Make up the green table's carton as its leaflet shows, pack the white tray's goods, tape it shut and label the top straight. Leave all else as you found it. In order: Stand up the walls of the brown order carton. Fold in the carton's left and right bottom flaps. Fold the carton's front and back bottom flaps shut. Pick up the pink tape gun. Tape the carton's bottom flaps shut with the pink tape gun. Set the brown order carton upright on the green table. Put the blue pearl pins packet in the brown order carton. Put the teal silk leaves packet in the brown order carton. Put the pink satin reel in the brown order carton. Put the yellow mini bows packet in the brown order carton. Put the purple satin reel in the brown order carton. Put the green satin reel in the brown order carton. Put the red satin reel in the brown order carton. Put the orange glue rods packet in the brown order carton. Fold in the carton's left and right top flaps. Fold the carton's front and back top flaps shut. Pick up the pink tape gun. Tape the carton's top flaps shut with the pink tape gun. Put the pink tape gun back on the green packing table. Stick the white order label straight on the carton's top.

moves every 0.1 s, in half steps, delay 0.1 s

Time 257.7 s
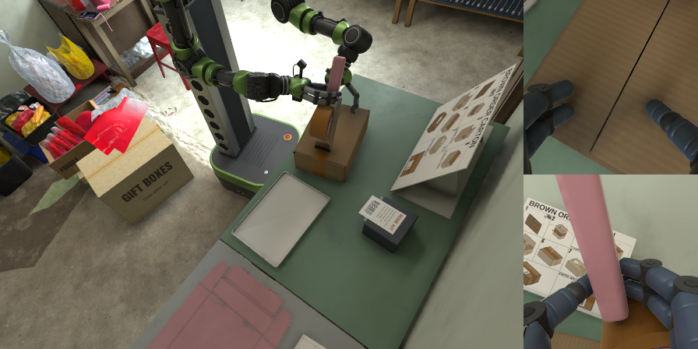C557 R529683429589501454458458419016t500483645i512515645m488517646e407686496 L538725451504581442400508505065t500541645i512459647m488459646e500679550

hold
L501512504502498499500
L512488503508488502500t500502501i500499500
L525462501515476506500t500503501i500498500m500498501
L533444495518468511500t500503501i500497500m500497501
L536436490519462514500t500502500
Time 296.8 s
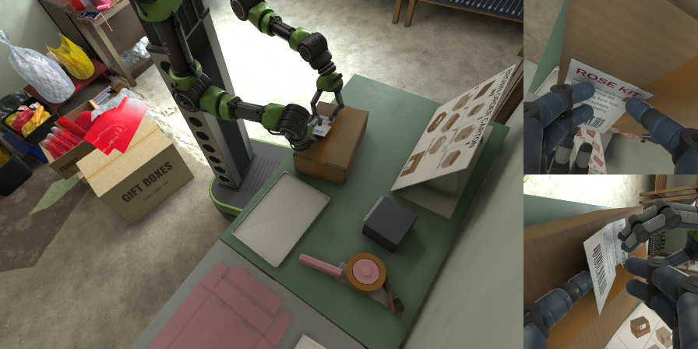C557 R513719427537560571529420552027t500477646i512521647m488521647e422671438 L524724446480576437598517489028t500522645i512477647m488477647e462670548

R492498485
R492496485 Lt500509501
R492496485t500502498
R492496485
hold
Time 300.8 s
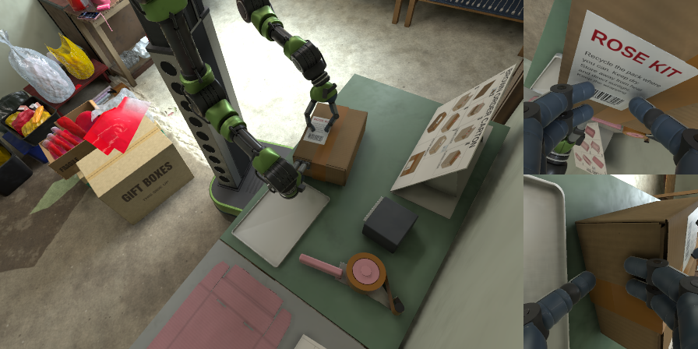C557 R500739398535560572528420553026t500478645i512520646m488521647e432671432 L517724432482576438598517492031t500525646i512477647m488477647e469671543

L475504451t500501500
L475504455t500500499
L482504468502498501500
L488498484
Ri500501500 L497476503
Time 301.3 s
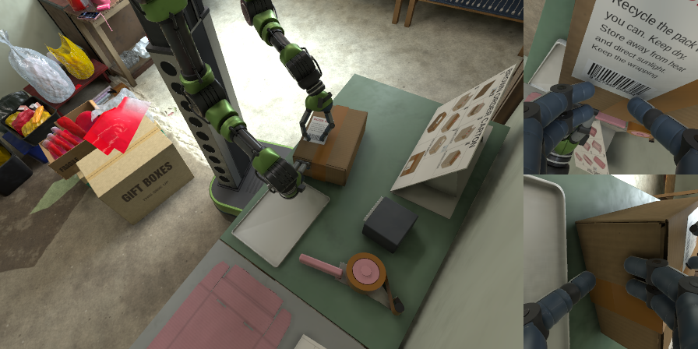C557 R500739398535560572528420553026t500478645i512521647m488521647e432671432 L513724424483576438598517493029t500524645i512477647m488477647e472671539

R498496499 L503448518
R489476480 L516426540
R480448461 L523416559
R479416457 L528414570
R485392466 L530412575
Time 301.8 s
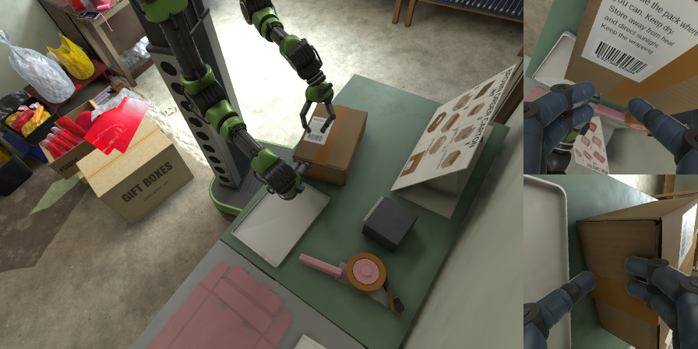C557 R498734394535560572528420553026t500478645i512521647m488521647e432671431 L516713430483576438598517494030t500524645i512477647m488477647e469671543

R490378478 L532414578
R492380485 L530420575
R494412492 L520442554
L510468530
R498482499
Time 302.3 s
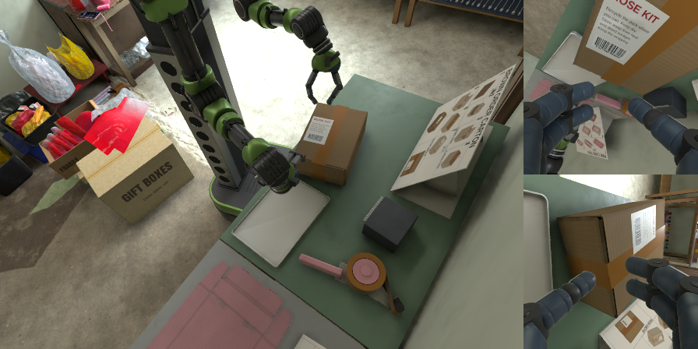C557 R497713390535561571528420554026t500478645i512521647m488521647e433671430 L522698443483576438598517494030t500524645i512477647m488477647e464670547

hold
hold
hold
hold
hold
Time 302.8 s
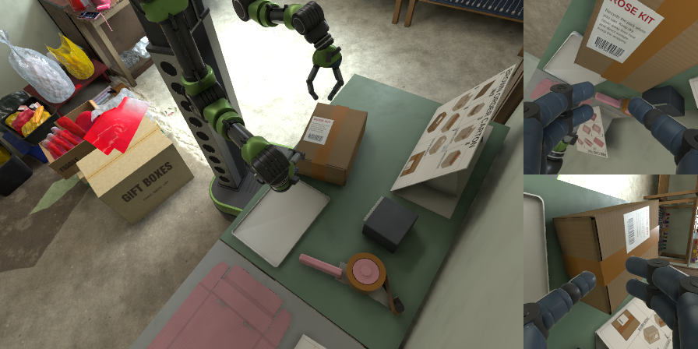C557 R497711390535560572528420553026t500478645i512521647m488521647e433671430 L522697444483576438598517494030t500524645i512477647m488477647e464670547

R497498503
hold
hold
R498498501
hold
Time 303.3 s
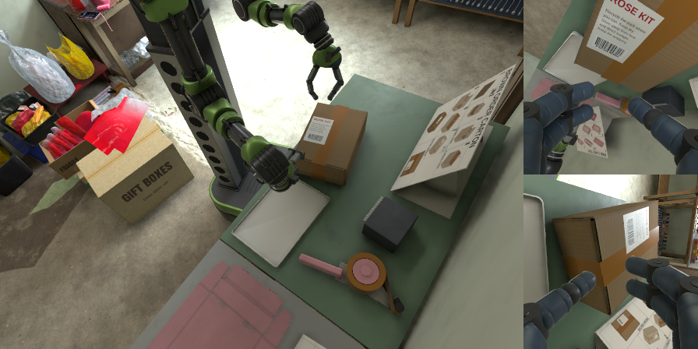C557 R496711390535560572528420553026t500478645i512521647m488521647e433671430 L522697444483576438598517494030t500524645i512477647m488477647e464670547

hold
hold
hold
hold
hold
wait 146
done
